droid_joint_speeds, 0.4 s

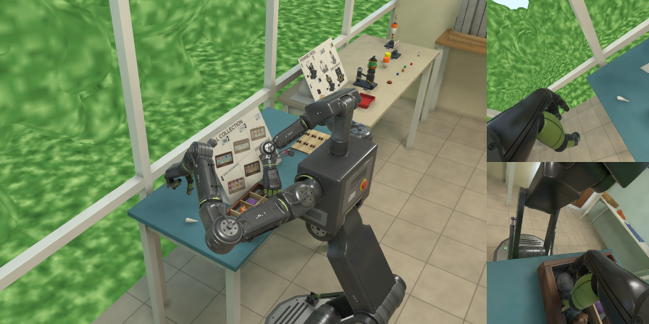R joints 82 37 -108 101 -61 62 91, 337 -95 30, 0 0 -100, -75 66 0, 20, tips 14 23 124, 15 71 125, 6 45 64, -10 42 57, -22 41 52. L joints 133 82 -106 118 82 -85 45, 421 377 330, -1 -1 -100, -99 -17 1, 30, tips 15 -16 124, 15 -78 125, 6 -44 74, -10 -40 66, -21 -39 60. Torso joints 439. Base. Camera -590 1308 1398, 51 -64 -57, -78 -62 0

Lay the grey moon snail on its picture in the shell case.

[0.01, 0.00, 0.00, 0.00, 0.00, 0.00, 0.01, 0.75, -0.003, -0.025, 0.002, -0.002, 0.027, 0.003, 0.000, 0.000, 0.000, 0.000, 0.000, 0.000, 0.000, 0.000, 0.000, 0.00, 0.00, 0.00, 0.00, 0.00, 0.00, 0.00, 0.69, 0.000, 0.000, 0.000, 0.000, 0.000, 0.000, 0.000, 0.000, 0.000, 0.000, 0.000, 0.000, 0.000, 0.000, 0.000, 0.000, 0.000, 0.000, 0.000]
